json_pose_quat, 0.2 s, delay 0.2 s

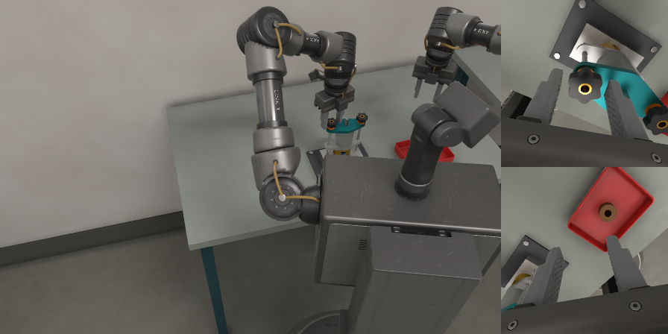R 600 -143 232, 0 0 -100, -30 -95 0, 46. L 494 143 198, 0 0 -100, 59 -81 0, 45. Base. Camera -578 223 1172, 66 11 -74, 12 -99 -4
{"right": {"position": [0.600, -0.143, 0.232], "rotation": [0.000, 0.988, -0.154, 0.001], "gripper": 0.046}, "left": {"position": [0.494, 0.143, 0.198], "rotation": [0.002, 0.950, 0.312, 0.000], "gripper": 0.045}, "base": [0.000, 0.000, 0.000]}

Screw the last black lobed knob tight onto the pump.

{"left": {"rotation": [0.001, 0.980, 0.198, 0.000], "gripper": 0.023}}
